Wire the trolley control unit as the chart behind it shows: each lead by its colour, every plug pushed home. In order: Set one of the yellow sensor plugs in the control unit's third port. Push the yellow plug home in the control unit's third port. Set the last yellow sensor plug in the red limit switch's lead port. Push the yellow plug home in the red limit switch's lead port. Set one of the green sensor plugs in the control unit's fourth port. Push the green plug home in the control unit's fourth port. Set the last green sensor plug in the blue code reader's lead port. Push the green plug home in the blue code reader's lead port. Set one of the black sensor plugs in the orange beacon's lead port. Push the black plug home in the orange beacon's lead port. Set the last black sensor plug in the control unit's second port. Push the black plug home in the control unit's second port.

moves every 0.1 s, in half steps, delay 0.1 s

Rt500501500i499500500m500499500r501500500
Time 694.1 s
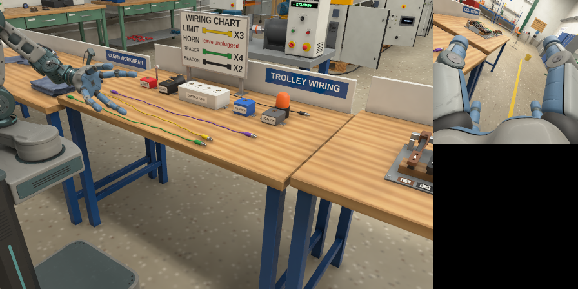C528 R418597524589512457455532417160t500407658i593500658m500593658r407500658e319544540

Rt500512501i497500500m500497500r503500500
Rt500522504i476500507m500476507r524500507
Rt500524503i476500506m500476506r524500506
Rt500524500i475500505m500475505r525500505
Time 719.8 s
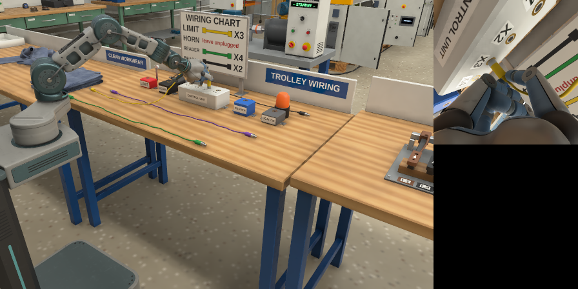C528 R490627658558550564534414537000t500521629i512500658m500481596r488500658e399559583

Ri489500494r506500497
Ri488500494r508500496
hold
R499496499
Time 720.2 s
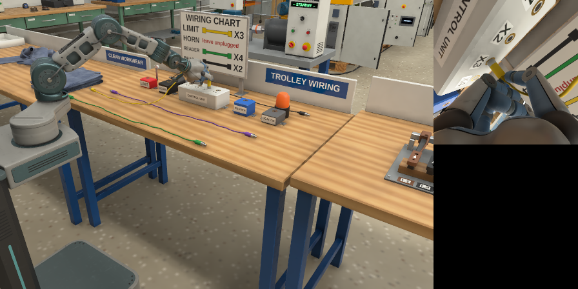C528 R490627658558550564534414537000t500521629i510500657m500481596r488500658e399559583

R500494497
Ri499500501r503500500
Rr506500499
Ri498500500r508500498
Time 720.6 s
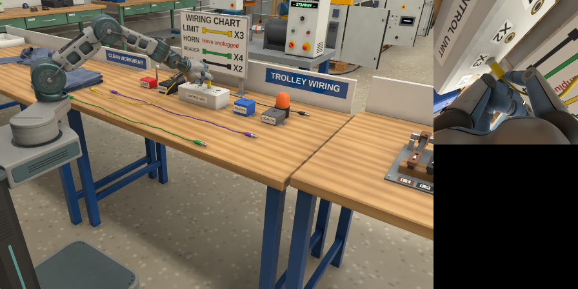C528 R490626658558550564534413537000t500521629i511500658m500481596r488500658e399559583

R499502501i496500498r510500497
Ri493500497r510500496
R499502501i491500495r511500494
hold
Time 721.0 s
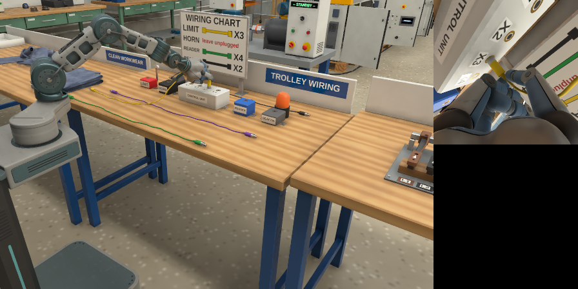C528 R490626658559550564534413537000t500521629i512500659m500481596r490500659e399559583

hold
Ri506500501r491500501
Ri510500501r490500500
Ri510500500r490500500
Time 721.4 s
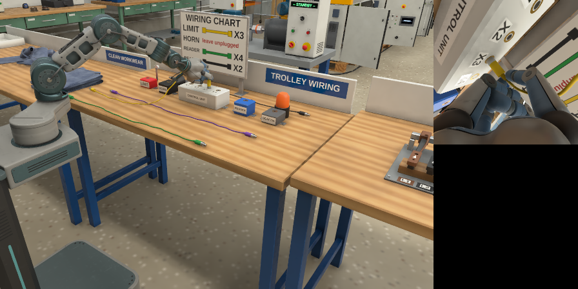C528 R490626658558550564534413537000t500521629i514500659m500481596r488500659e399559583

Ri505500500
Ri499500499r499500500
Ri497500499r501500499
Rr502500499
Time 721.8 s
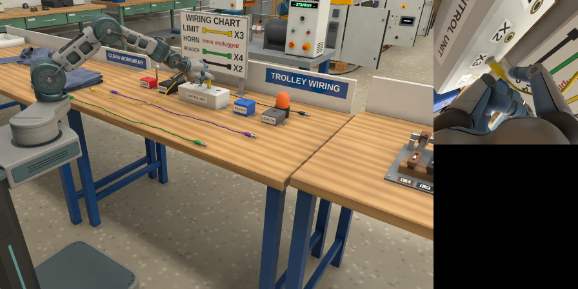C528 R490626658558550564534413537000t500521629i520500659m500481596r480500659e399559583

hold
Ri499500499
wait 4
R500502500
hold
hold
hold
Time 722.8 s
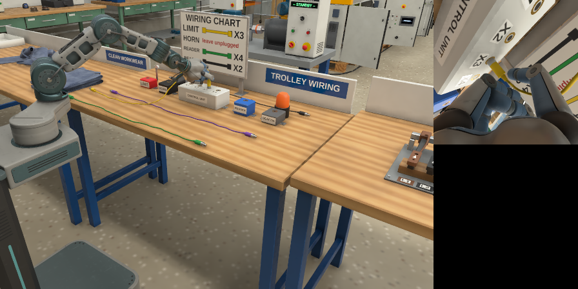C528 R490626658558550564534413537000t500521629i518500657m500481596r482500658e399559583

R483498486
R462494473
R428488466503500503500
R400488467508500512500e428458472
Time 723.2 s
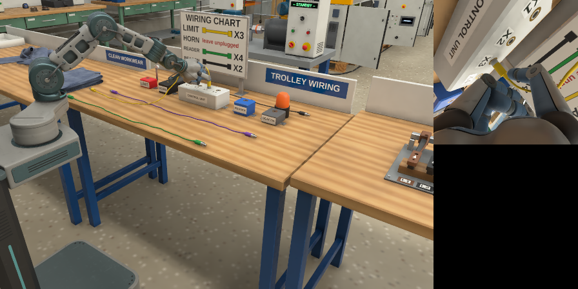C528 R485625654558550564534413537000t500521629i518500657m500481596r482500658e396556582

R386488482517500532500
R385488497526500551500
R390494510526500563500
R389496517525502567500
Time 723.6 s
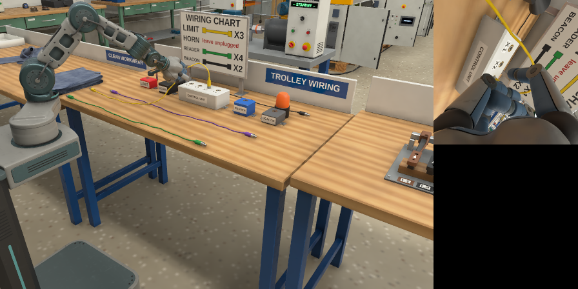C528 R461623652545554571556421525000t500521629i518500657m500481596r482500658e384548576

R382496527520502570500
R379498533514504570500
R378500537507506569500
R376504540500506568500
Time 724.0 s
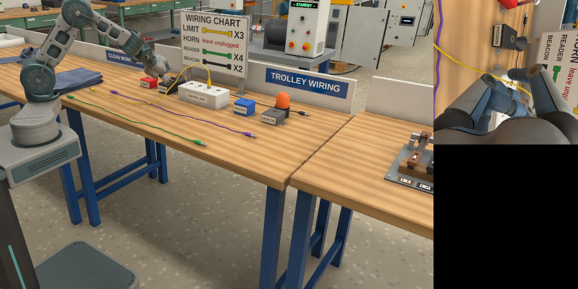C528 R435623657519561577588455514000t500521629i518500657m500481596r482500658e379543574

R376508543495506567500
R379510545491508563500
R379512545487510559500
R379514545482512557500e479508532
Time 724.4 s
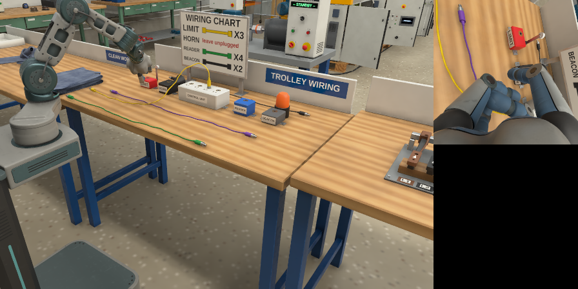C528 R408625666493567574600501508000t500521629i518500657m500481596r482500658e374541577

R380520547477512557500e483516539
R381524548471514555500e486522547
R383528550465516552500
R386532549461520551500
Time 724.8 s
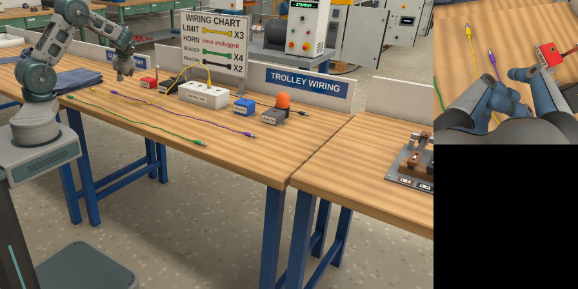C528 R382629676472573562591540494000t500521629i518500657m500481596r482500658e370544586

R393538548456524547500
R401542545452524543500
R412548541457520531500
R428552537467516521500
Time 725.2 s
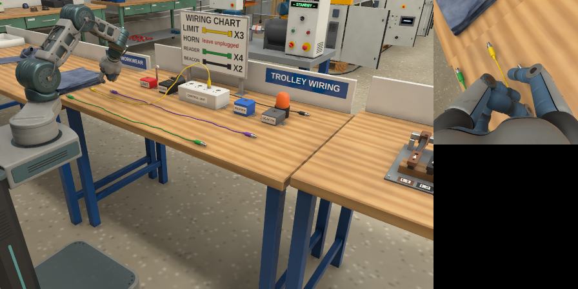C528 R359638685455579543571560464000t500521629i518500657m500481596r482500658e369552600

R449544526481510512500
R471532517
R489516506
hold
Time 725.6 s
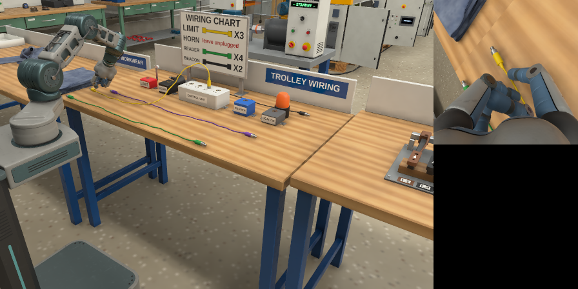C528 R349646690452580535564560452000t500521629i518500657m500481596r482500658e368561609

hold
hold
R490500507500502500500
R481502515500504500500
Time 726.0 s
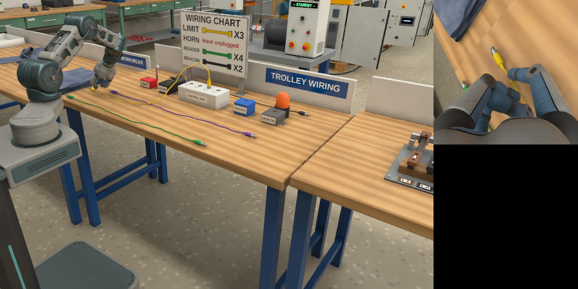C528 R349647690452580536564560452000t500521629i518500657m500481596r482500658e368561609

R467506524500510500500
R463510528500516500500
R461516527501518499500
R467522524503516500500
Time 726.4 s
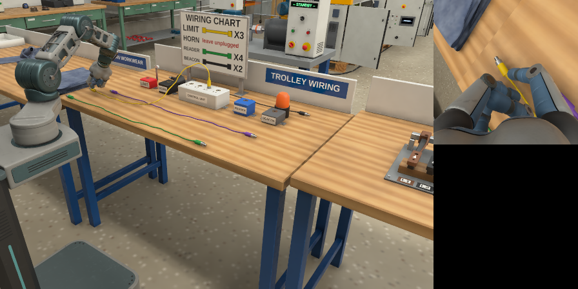C528 R342648695455580539560560447000t500521629i518500657m500481596r482500658e363562611

R479524516501510501500
R489524509500504500500
R496518504
R497512503
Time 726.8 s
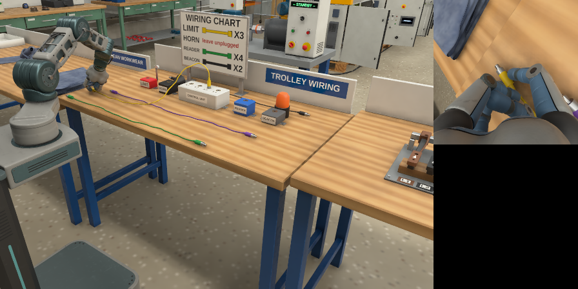C528 R338653699457580542557560444000t500521629i518500657m500481596r482500658e358564613

hold
Ri501500500
hold
Ri502500501
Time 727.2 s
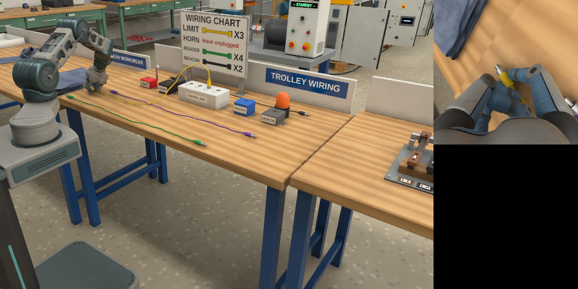C528 R337654699457580543557560444000t500521629i517500657m500481596r482500657e358565613

Rr499500501
R503504500
Ri502500502
R503506500499502501500
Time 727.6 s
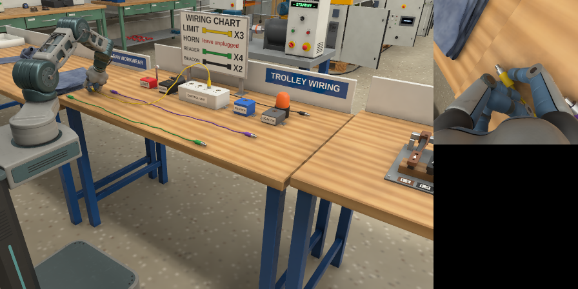C528 R337654699457580543557560444000t500521629i518500657m500481596r482500658e358565613

hold
Ri503500501r499500500
Ri504500501
Ri488500497r511500498
Ri479500488r520500489
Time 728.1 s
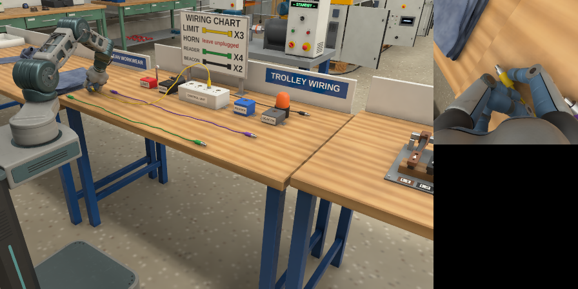C528 R338654699457579543556561444000t500521629i517500657m500481596r482500658e358565613

Ri480500489r518500490
Ri483500489r516501490
Rr516501491
Ri484500491r516501491
R501504499r516501492
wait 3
R501498499
R501490499
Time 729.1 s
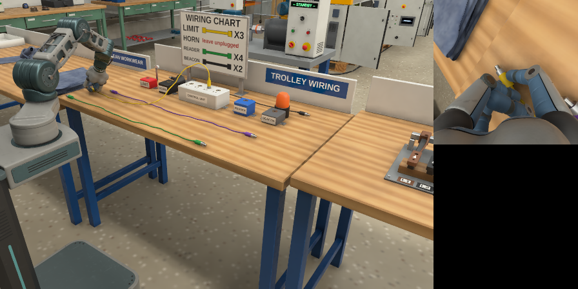C528 R338654699457579543556561443000t500521629i514500656m500481596r484500657e358565613

R501480499
R501474499
R501476499
R500480500
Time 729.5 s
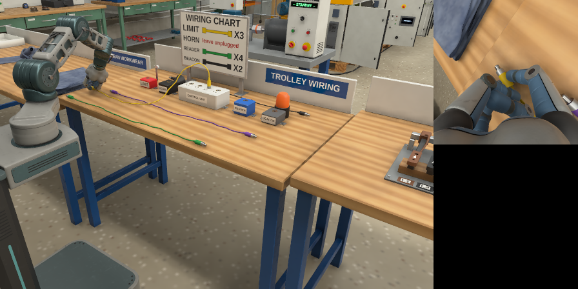C528 R338651699457580543556560443000t500521629i514500656m500481596r484500657e358563612

hold
hold
hold
R506476503501498499500
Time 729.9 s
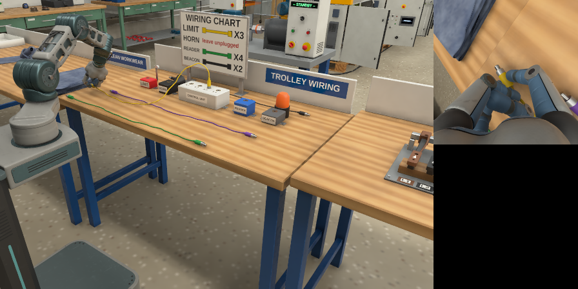C528 R338648699457580543556560443000t500521629i514500656m500481596r484500657e358562611

R513454504505494494500e497484486
R528438505521482481500e492470473
R541436508536468468500e493466469
R551442512542462457500
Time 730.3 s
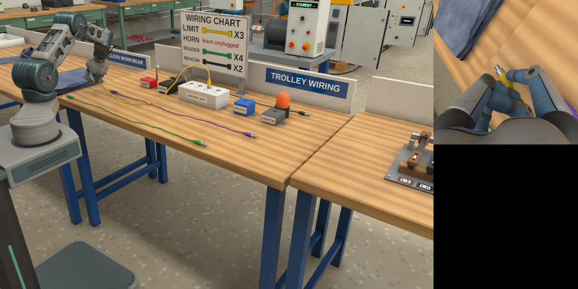C528 R341640700459579545563560451000t500521629i514500656m500481596r484500657e357558609

R560452515542462452500
R564460516539462446500
R570464519536462443500
R576470521530464441500
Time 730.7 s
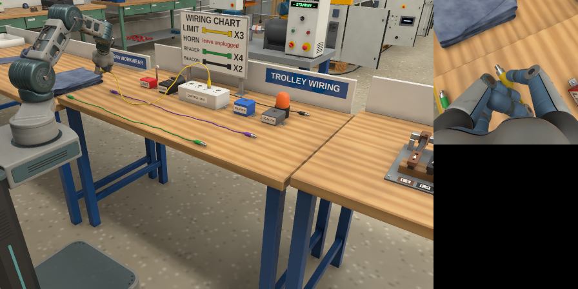C528 R353629703471575559590543489000t500521629i514500656m500481596r484500657e357552602

R580474523527466438500
R583478522523468434500
R582484524519470433500
R579490524514470432500
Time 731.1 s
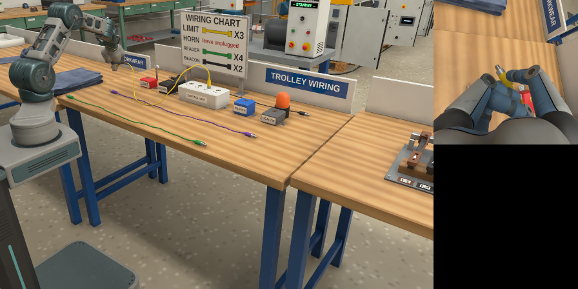C528 R371623708488571570598498519000t500521629i514500656m500481596r484500657e358550601

R576496524510472430500
R572500523505474430500
R566506523499474428500
R559512525494474427500
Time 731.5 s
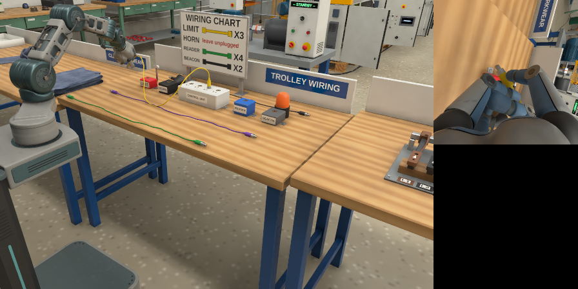C528 R388622713507566574579450536000t500521629i513500656m500481596r484500657e359553603

R552516524492476430500
R548524522488480434500e487540529
R542534523487484444500
R529538522490492466500
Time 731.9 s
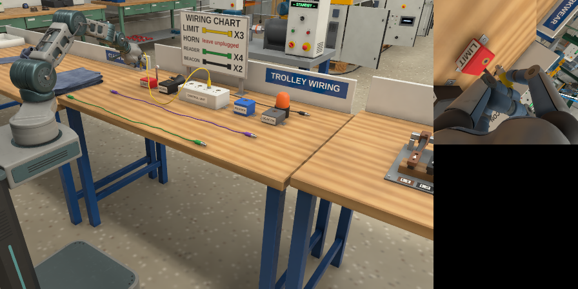C528 R400625719527562574537423551000t500521629i513500656m500481596r484500657e358559608

R518536519497498486500
R509522511498500496500
hold
hold
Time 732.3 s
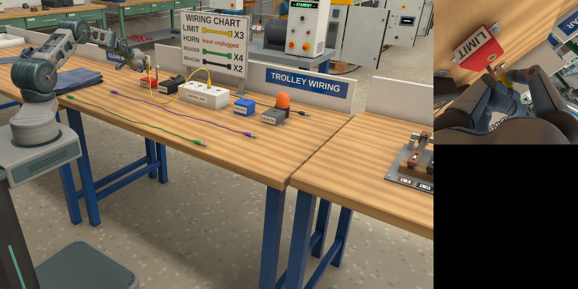C528 R405632722534560572523420556000t500521629i513500656m500481596r484500657e359566613

hold
hold
R499508499500502500500
R499516499499502499500
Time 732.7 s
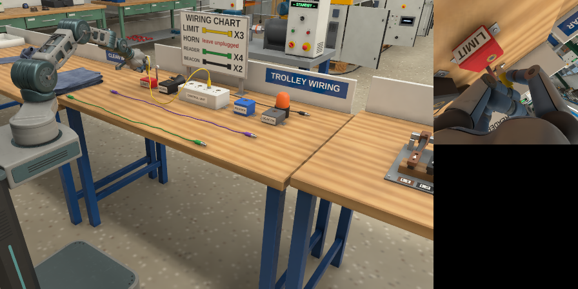C528 R405632722534560572523420556000t500521629i513500656m500481596r484500657e359566613

R497520500497502500500
R499516501497502500500
R500514500499502499500
R500512500
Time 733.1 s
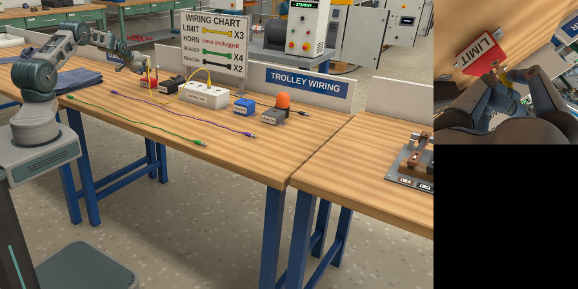C528 R405636722535561571523421557000t500521629i513500656m500481596r484500657e358568614

R500508500
R500506500
hold
hold
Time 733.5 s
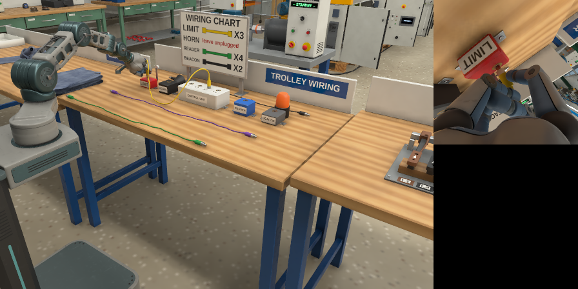C528 R405637723536561571523421557000t500521629i513500656m500481596r484500657e358569615

R500506500
R500510500
R500512500
R501512499
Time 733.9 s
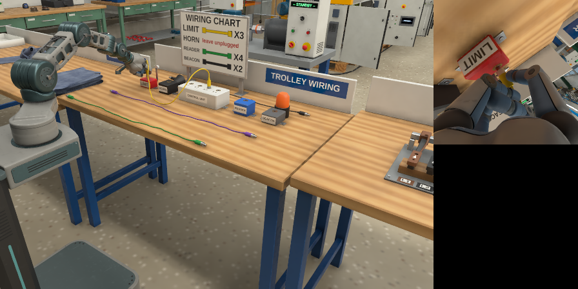C528 R404638723536561571523421556000t500521629i513500656m500481596r484500657e358570615

R501514499
R500516500
hold
hold
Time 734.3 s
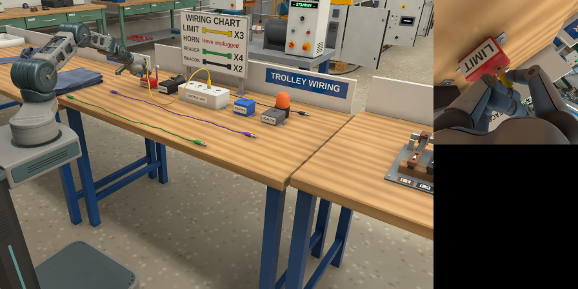C528 R404639723536561571523421556000t500521629i513500656m500481596r484500657e358570615

hold
Ri509500499r492500500
Rr490500499
Ri509500499
Rt500509490i508500501r495500500
